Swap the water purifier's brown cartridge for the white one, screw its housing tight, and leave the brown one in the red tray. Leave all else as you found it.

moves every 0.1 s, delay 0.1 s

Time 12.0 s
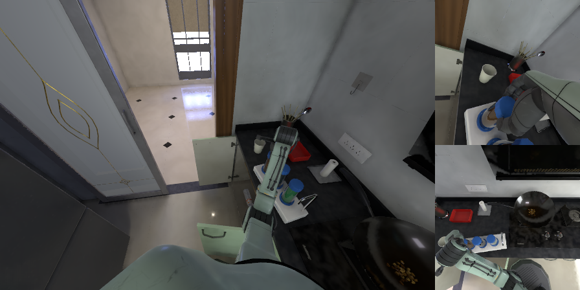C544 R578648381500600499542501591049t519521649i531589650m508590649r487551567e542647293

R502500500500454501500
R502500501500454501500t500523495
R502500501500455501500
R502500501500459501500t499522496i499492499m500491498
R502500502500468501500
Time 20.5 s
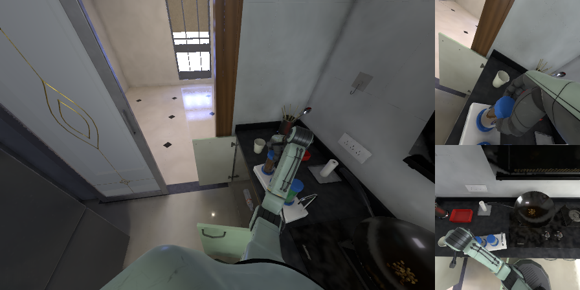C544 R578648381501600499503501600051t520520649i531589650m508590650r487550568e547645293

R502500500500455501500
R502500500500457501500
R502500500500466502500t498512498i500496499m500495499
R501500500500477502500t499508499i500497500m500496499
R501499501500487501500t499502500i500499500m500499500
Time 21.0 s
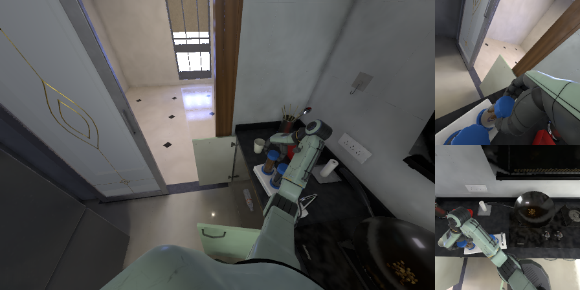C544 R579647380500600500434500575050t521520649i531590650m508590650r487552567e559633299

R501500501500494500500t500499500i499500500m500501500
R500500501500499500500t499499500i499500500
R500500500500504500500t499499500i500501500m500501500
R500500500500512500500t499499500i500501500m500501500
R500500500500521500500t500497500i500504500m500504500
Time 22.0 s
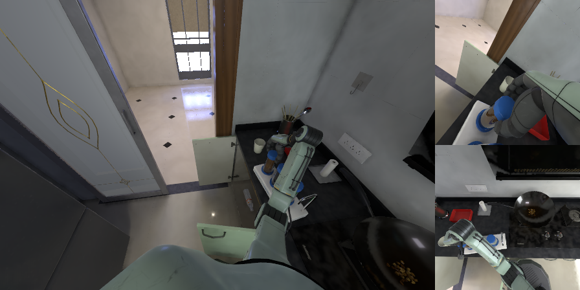C544 R579647380499600500494500600064t520514649i531597650m508597650r487549575e551642294

R499501500500544499500
R500500500499544499500
R500500501499545499500r500500501
R499500501499545499500
R499500500499546499500
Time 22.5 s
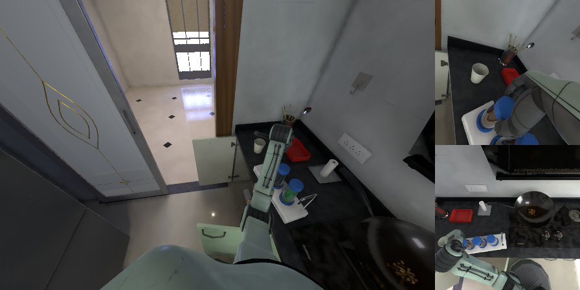C544 R579647381499600500572501569064t520514649i531597650m508597650r487549579e538647295

R500500500499543499500
R499500500499533499500
R499500500499521499500t500502500i500498500m500497500
R500500500499512499500t500505500i500495500m500495500
R500500500499506500500m500495500
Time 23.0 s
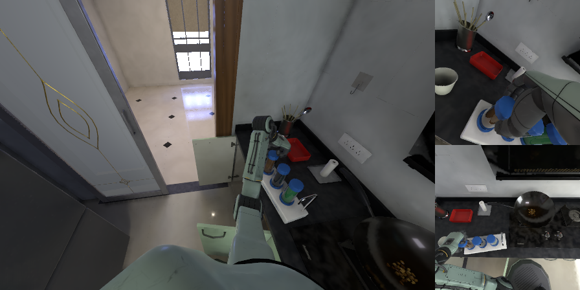C544 R579647380500600501599500515062t520515649i531596650m508596650r487549580e532641304

R500500500t499504500i500495500m500495500
Rt499504500i500496500m500496500
Rt500500499i500499500m500499500
Rt501512498i500495499m500495498r500500498
R500500500500497500500t502522496i499491498m500490497r500500496
R500499500500489500500t502525495i499489498m500488496
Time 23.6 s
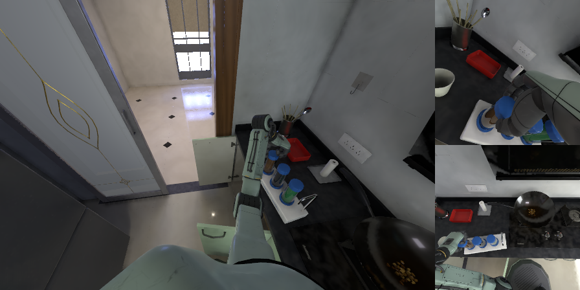C544 R579647380500600500599500512052t520519648i531590650m508591650r487549579e531640305

R500499500500478500500i499489499m500488497r500500497
R500499500500465500500t501521496r500500497
R500499500500457500500t501519497i499491499m500490498r500500497
R501499500501454501500t500517498i499492499m500491498r500500497
R501500500501454501500t500514498i499494499m500493498r500501497
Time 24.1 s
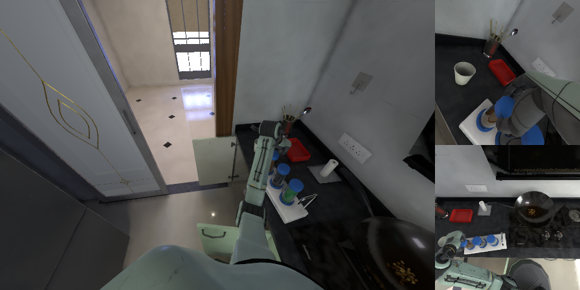C544 R579647381500600499581500558049t520521648i531589650m508590650r487549573e535646298

R500500500501455501500t500512498i500495499m500494498r500501497
R500500500500455501500t500510499i500497499m500495499r500501497
R501500500500455501500r500501497
R501500500501455501500
R501500500500455501500t499513499i499496500r500501499
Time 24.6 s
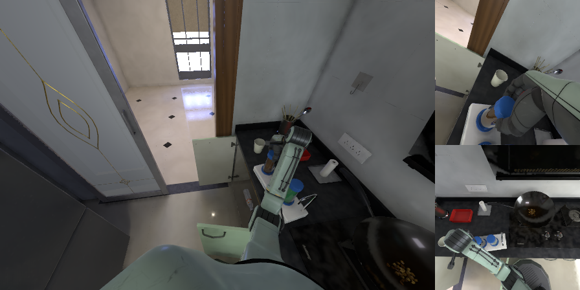C544 R579647381501600499508501600050t521519649i531589650m508589650r487550569e547644293

R501500500500455501500t499513498
R501500500500459501500
R501500500500468501500t498511498
R501500501500479501500t499507499i500497499m500497499
R501500501500489501500t500501500i500499500m500499500
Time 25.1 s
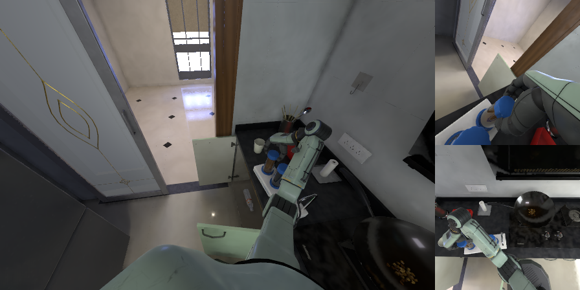C544 R579647380501600500436501577050t521520649i531590650m508590650r487551568e559633299

R501500500500495501500t499500500i500501500m500501500
R500500500499499500500t499499500
R500500500499505500500t499499500i500501500m500501500
R500500500500514500500t499499500i500501500m500501500
R500500500500524500500t500496500i500504500m500504500
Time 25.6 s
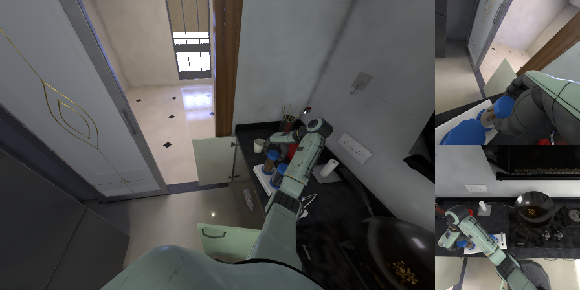C544 R579647380500600500430500571054t522518649i531591650m508591650r487551568e560630301

R500500500500534500500t499494500i500507500m500506500r500498505
R500500500500542500500t499497500i500505500r500499506
R499501499500545500500t499500500r500499506
R499501500500546500500r500499507
R499500500500546499500t499501500
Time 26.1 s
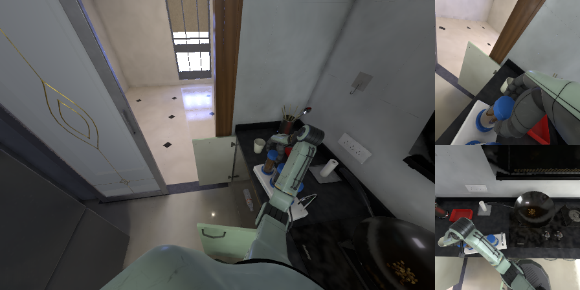C544 R579647381499600500490500599064t520514649i531597650m508597650r487550573e551642294

R499500500499545499500r500499504
R500500500499544499500
R500500500499545499500
R499501500499545499500
R499500501499546499500
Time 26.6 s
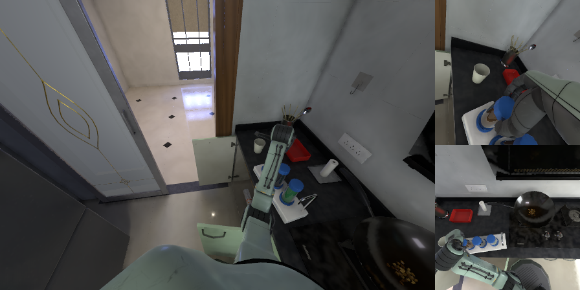C544 R579647380499600500570501572063t519515649i531597650m508597650r487548579e538647295

R499499501499540499500
R499500500499529499500
R500500500499519499500t500504500i500496500m500496500
R500500500499510499500t500505500i500495500m500495500
R500500500499504500500t500505500i500495500m500495500
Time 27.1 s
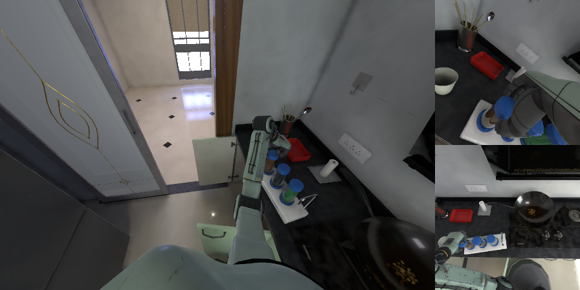C544 R579647380500600501599500515062t519515649i531597650m508596650r487548579e532641304

Rt500504500i500495500m500495500
Rt500500499i500499500m500499500
Rt501510498i499496499m500495498r500500499
Rt502521496i499491498m500490497r500500496
R500499500500495500500t502526495i499489498m500488496
R500499500500486500500t502523496m500489497r500500496
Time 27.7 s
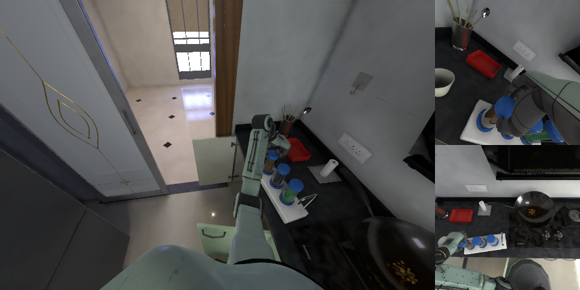C544 R579647380500600500599500512050t519521648i531590650m508590650r487548578e531640305

R500499500500474500500i499489498m500488497r500500497
R500499500500462500500t501521497i499490499m500489498r500500497
R500499500501455500500t501518497i499491499m500490498r500501497
R501499500501454501500t501517498i499492499m500492498r500501497
R501500500500455501500t500514498i499494499m500493498r500501497
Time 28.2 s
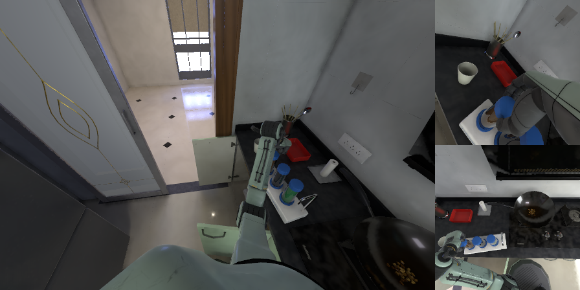C544 R579647381500600499578500563049t520521648i531589650m508590650r487549572e536646297

R500500500501455500500t500512498i500495499m500494498r500501497
R500500500501455501500t499511499i500496500m500495499
R501500500500455501500t499510499r500502498
R501500500500455501500t499511499
R501500500500455501500t499511499
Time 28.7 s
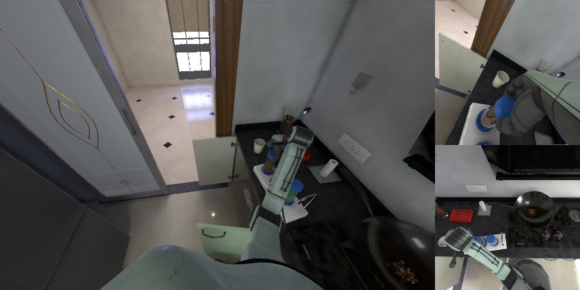C544 R579647381501600499502501600050t520520649i531589650m508590650r487551568e548644294

R501500500500455502500t499510499i499497499m500496499
R502500500500462502500t499509499
R502500500500472501500t499508499m500497499
R500500501500482500500t499504500i500498500m500498500
R500500501500491501500t499500500i500499500m500499500
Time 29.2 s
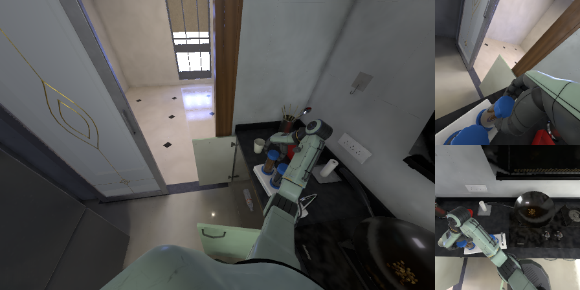C544 R579647380500600500434500575051t521520649i531590650m508590650r487552567e559632300

R501500501500497501500t499499500i500500501m500501500
R501500500500501500500i500501500
R500500500500508500500t499499500i500501500m500501500
R500500500500517501500t499498500i500502500m500502500
R500500499500528501500t500495500i500506500m500506500r500499501
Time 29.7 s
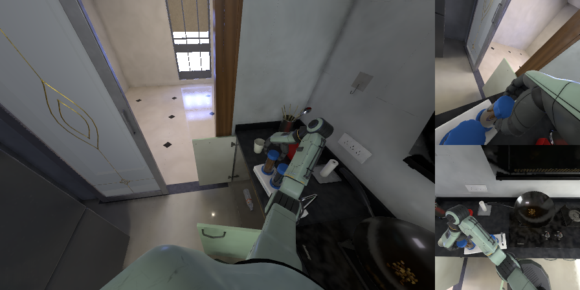C544 R579647381500600500431500573054t520518649i531591650m508591650r487552567e560631300

R500501499501538501500t500495500i500506500m500506500r500498506
R499501499502543500500t500498500
R499500499502545500500r500499507
R498500500502545500500r500499506
R499501500501543499500r500499505
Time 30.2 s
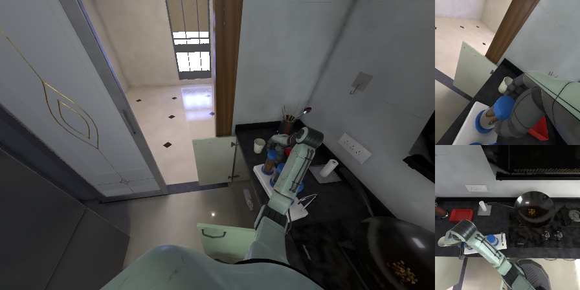C544 R579647380499600503496497600065t520514649i531597650m508597650r487550574e550644292

R499501500501541498500r500499503
R499500500501541498500r500500502
R499500500501541498500
R499500500500541498500
R499500501500542498500
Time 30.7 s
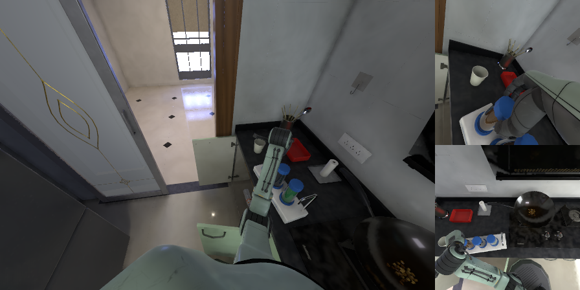C544 R579647380503600505569494572064t520514649i531598650m508598650r487549579e536649293

R498500502499544497500
R498500501499541497500
R498500501499531498500
R499500500499521499500t500503500i500497500m500496500
R500500500499511499500t500506500i500493500m500493500
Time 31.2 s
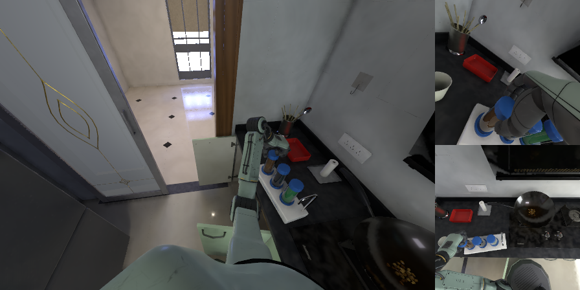C544 R579647380509600502599491506064t520514649i531598650m508598650r487549580e528641304

R500500500499505499500t499509500i500490500m500495500
Rt499504500i500494500m500494500
Rt500502499m500498499
Rt501513498i499493499m500493498r500500498
Rt502525495i498488497m500488496r500500496
Rt502529494i498486497m500486496
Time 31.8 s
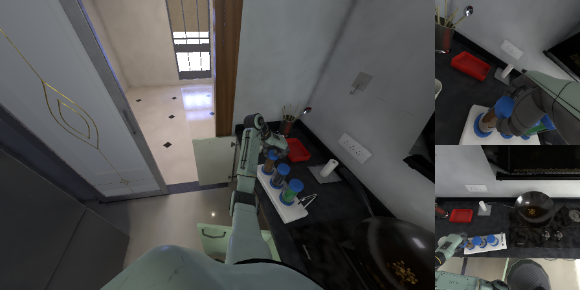C544 R579647380510599500599490495051t520520649i531590651m508591650r487549579e528639307

Rt502530493i498484496m500485496r500500496
R499499500r500500497
Rt502528494r500500497
Ri499485497r500501497
Rt502526494i499486497m500486496r500501497
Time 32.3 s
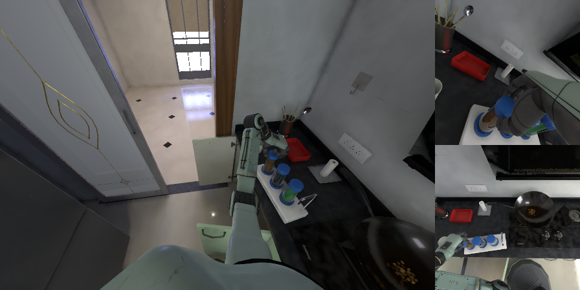C544 R578647380510599499599490495049t520521649i531589650m508590650r487549573e527639307

Rt502525495m500487497r500501497
R499499500500499500500t502524496i498487498m499488497r500501497
R499498499500491500500t502523496
R499498499500481500500t502522496i498488498r500501498
R500497499500469500500t501521496m500488497
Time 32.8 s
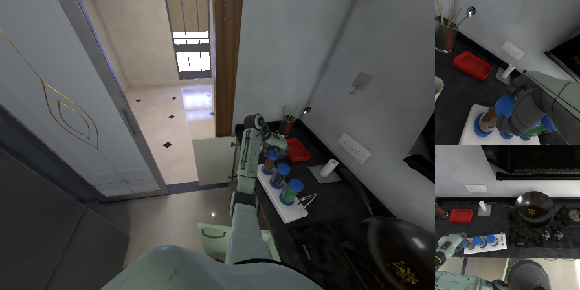C544 R578647380510600500600490501049t520521649i531589650m508590650r487551568e528640305

R500497499501459500500t501520496m500489497
R500496498501457500500
R500495499501459500500i499489498
R500495499501460500500
R500495499501461501500
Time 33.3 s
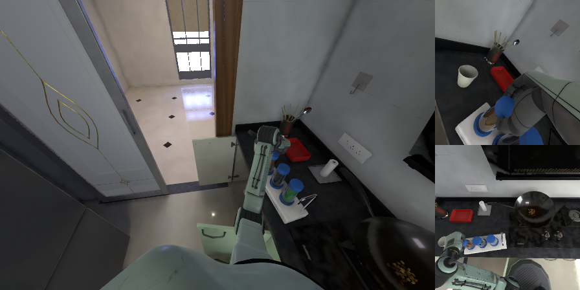C544 R578647380508600506575490566049t520520649i530589650m507589650r487551567e533650293

R501495499501462501500
R501495499501462501500
R501495499501461501500
R501495500501463501500
R501495500501471501500
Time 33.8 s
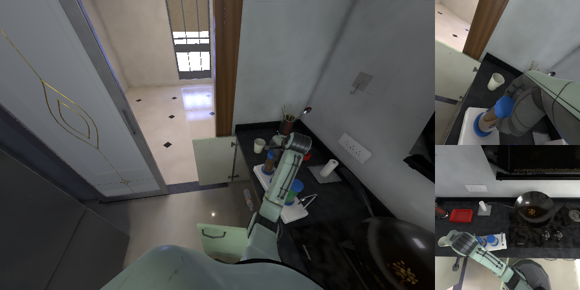C544 R578647380502600509510491599049t520520649i530589650m507589650r487551567e546649288

R501498499500480501500
hold
R500501500499498501500t500521496i499489498
hold
hold
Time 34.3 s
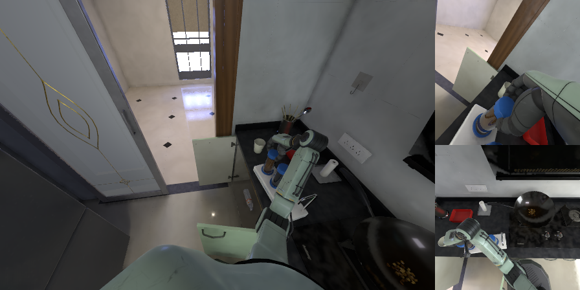C544 R578645380498600510478490597049t520521649i531589650m507589650r487551567e552644291

hold
hold
R501501500
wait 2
R500494501
R500486501499500500500
R500477501
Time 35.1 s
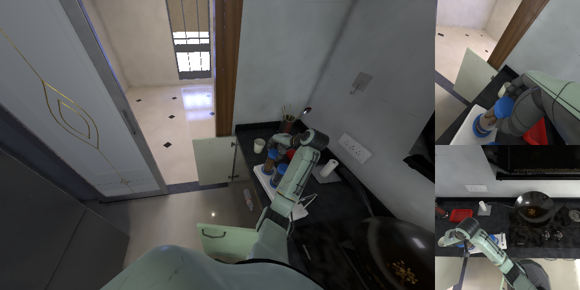C544 R579644380498600509479491597049t520521649i531589650m507589650r487551567e553643291

R500471500
R500463500
R500459500
R500460500
R501464499
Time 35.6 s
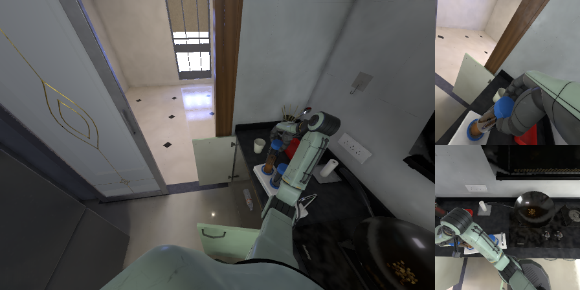C544 R579625380498600509479491597049t520521649i531589650m507589650r487551567e557635298

R508474497
R517484495499501500500
R530491492500502500500
R541496489500502500500
R547503485500502500500
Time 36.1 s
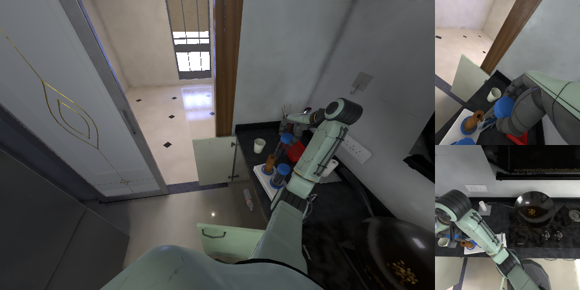C544 R589615378498600508480491598049t520521649i531589650m507589650r487551567e565626301

R548509483500502500500
R544518482
R538528482
R530537482
R524542483
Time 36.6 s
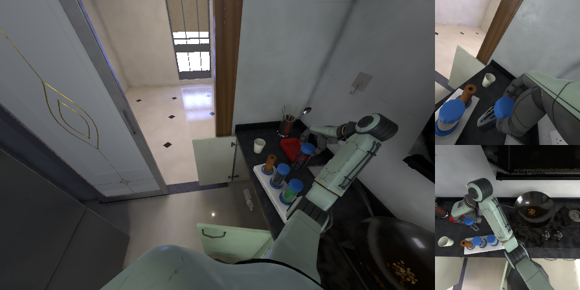C544 R612625369498600508482492598049t519521649i531589650m507589650r487551567e575625292

R519546484
R516547485500499499500
R511543489
R506538494
R502530498
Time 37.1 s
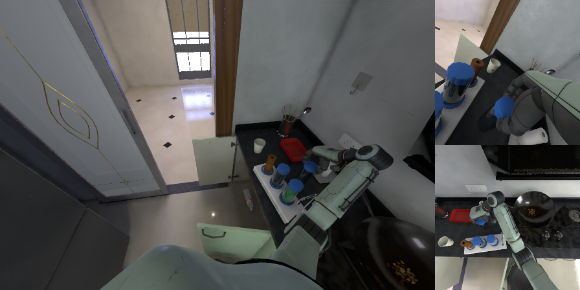C544 R621649361498600508481492598049t519521649i531589650m507589650r487551567e574635282

R500523499
R500514500
R500509499t500515498i499491499m501493499
R500504500t500505500i500497500m500498500
R500503500t500499500i500501500m499500500
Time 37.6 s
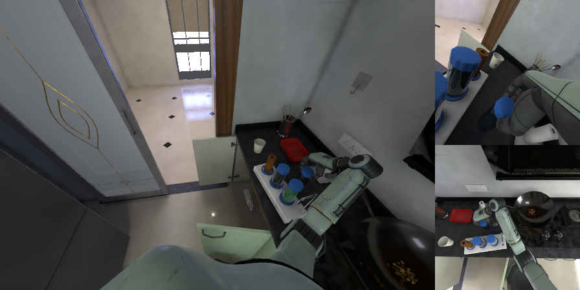C544 R622659361499600508481492598049t519521649i531589650m508590650r487551567e571639279

Rm500500499
Rt500499500i500501500m500501500
Ri500501500
Rt500497500i500503500m500503500
Rt500494500i499508500m500506500r500499504
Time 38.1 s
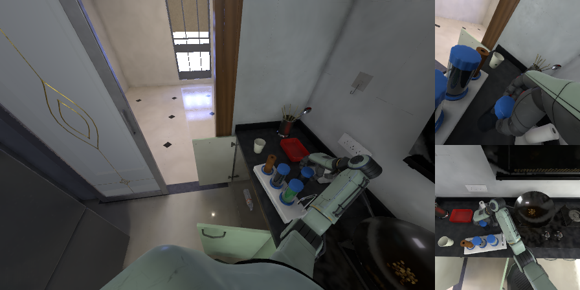C544 R622660361499600508481492598054t519519649i531591650m507592650r487551567e571639279

Rt500496500i499506500m501506500r500498507
Rt500499500m501503500r500497508
R499499499r500499507
Ri500499500r500500505
Rr500500503
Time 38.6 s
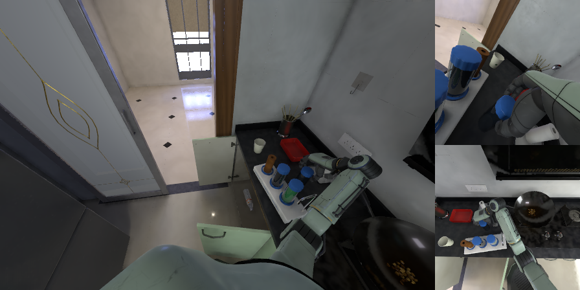C544 R622659361499600508481492598063t519515649i530598650m508597650r487548577e571639279

Rr500500502
hold
R500496501
R500489500
R499480500
R498472501
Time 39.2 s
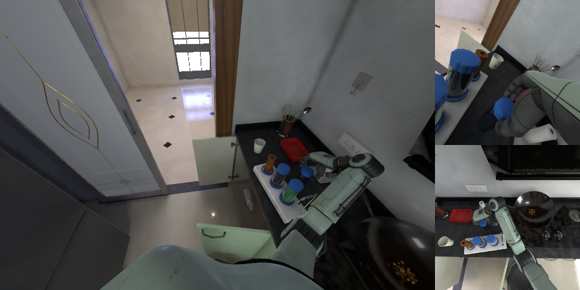C544 R622656361499600508481492598063t519515649i530597650m508597650r487549580e572639279

R493469503501500497500t500503500i500497500m500496500
R485472506502501492500t501506500m500497500r500500499
R474475510502502488500t500501500i500499500m500499500r499500500
R466477514502503485500t500502500i500498500m500498500r499500500
R460480517503503481500t500499500i500499500m500499500r500500501
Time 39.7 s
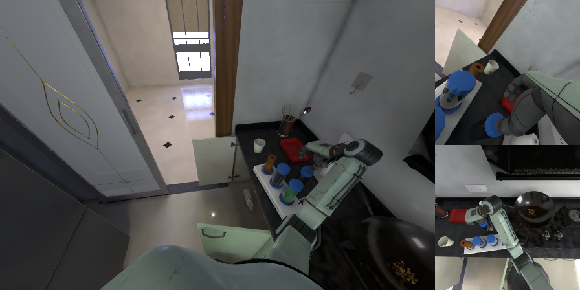C544 R614641364513599511482491598057t519518649i530594650m508595650r486549579e568639283

R455485519504503478500
R453489520504504477500
R453493520503504476500
R457499518503504477500
R462507515503503480500
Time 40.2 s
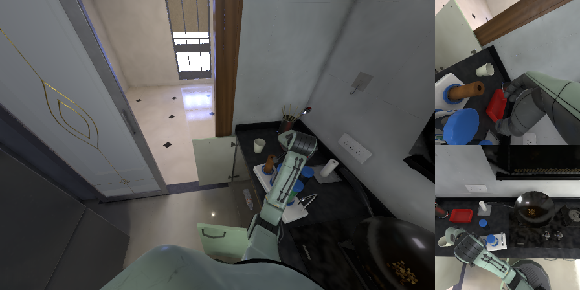C544 R591633375553583515486491599056t519518649i530594650m508594650r486549580e545650287

R469514512502502484500
R476518509502502487500
R483519506502501491500
R490517503501500495500
R496512501500500498500
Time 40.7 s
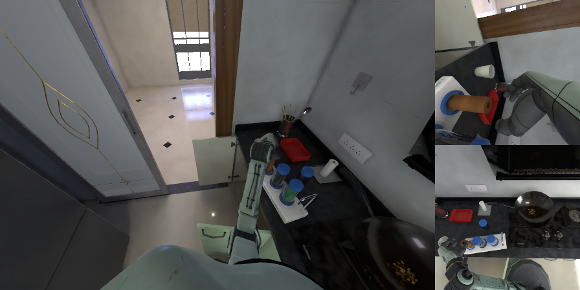C544 R578641380573567516488490599056t519518649i530594650m508594650r486549580e526659280

hold
hold
hold
R500506500
R501512500
